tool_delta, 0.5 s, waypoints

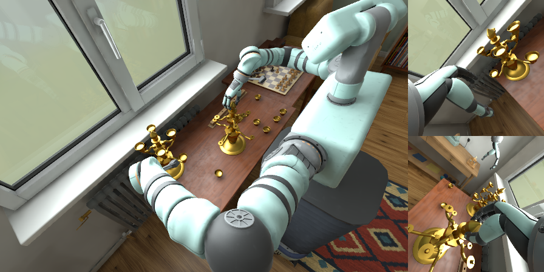R 59 610 635, 0 100 0, -84 0 -55, 24, tips 14 21 104, 20 58 105, 5 58 105. L -250 595 289, 1 100 0, 76 0 -65, 70, tips 12 2 105, 20 -80 105, 5 -80 105. Base. Camera 909, -9 79 61, 99 11 0

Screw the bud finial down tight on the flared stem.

R500500501500499431504t500498500i500502500m500501500 L500500500500500500501t500501500i500500500m500500500 B500500500
